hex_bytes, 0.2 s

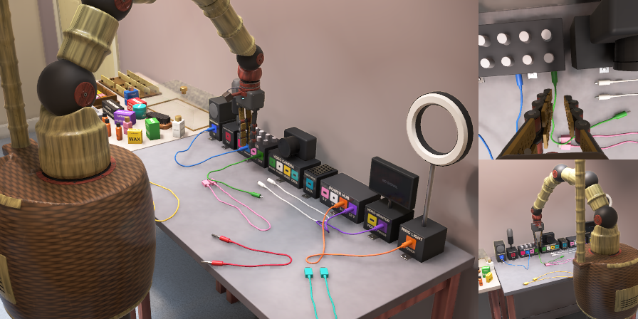R 33 791 1812, 0 100 1, 54 0 -84, 20. Base. Camera 1697, 0 43 90, 100 0 0

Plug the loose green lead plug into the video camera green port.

6F79707077EF808AA89F1800800800
